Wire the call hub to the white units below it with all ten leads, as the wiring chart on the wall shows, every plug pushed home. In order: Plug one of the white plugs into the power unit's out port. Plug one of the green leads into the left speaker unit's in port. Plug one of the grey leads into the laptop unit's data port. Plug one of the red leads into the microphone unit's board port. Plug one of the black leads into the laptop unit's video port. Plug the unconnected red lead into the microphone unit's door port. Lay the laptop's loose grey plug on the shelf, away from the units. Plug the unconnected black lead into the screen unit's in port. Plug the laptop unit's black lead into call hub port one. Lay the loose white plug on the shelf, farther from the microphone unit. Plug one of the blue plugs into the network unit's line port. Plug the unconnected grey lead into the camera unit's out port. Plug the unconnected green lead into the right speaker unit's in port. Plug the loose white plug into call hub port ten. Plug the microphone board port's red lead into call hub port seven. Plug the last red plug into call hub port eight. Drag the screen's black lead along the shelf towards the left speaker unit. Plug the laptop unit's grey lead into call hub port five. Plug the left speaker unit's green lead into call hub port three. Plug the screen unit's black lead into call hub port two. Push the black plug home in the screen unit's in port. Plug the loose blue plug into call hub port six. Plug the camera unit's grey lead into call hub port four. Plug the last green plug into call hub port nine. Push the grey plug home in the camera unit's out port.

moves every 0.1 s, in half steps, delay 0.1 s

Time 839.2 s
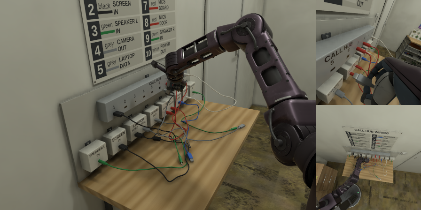C524 R508589481467592521554500584005t513526591i515550592m505538552r492537546l481536542e563525415

hold
R496500497
hold
R499500498
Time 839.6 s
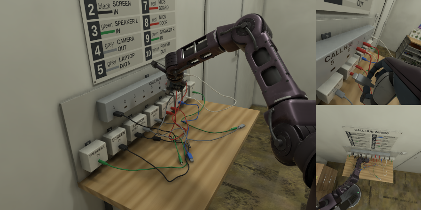C524 R508590481467592521554500584006t514526591i517550592m505538552r492537546l481536542e563525415

hold
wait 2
R490508502499506503500
R479516508497512504500
R469524515496516506500
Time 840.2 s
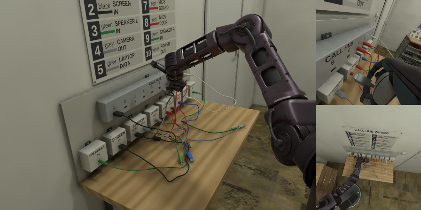C524 R508590481467592521555500583006t514526591i517550592m505538552r492537546l481536542e562526416

R464526517496518506500
R464520517498514505500t503516492i501485490m500499501r500500501l500499501
R472508516t504518491i502483489
R484500508500502500500t504521489i502481487
